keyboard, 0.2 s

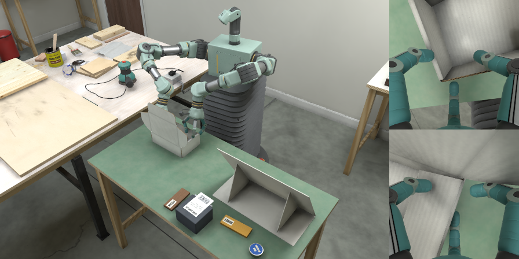R -268 1171 1497, -28 85 -44, -67 16 73, 60, tips 0 -45 140, 29 18 136, -29 18 136. L -59 1163 1447, -17 93 -32, -86 2 51, 68, tips 0 42 144, 37 -20 143, -36 -21 144. Base. Camera 1236, -3 62 79, 100 4 0

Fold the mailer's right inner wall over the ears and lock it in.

R> f9 w1 i1 j2 x18 thumb 0 4 -2 index -3 -1 1 middle 2 -1 0 L> x14 index -1 0 0
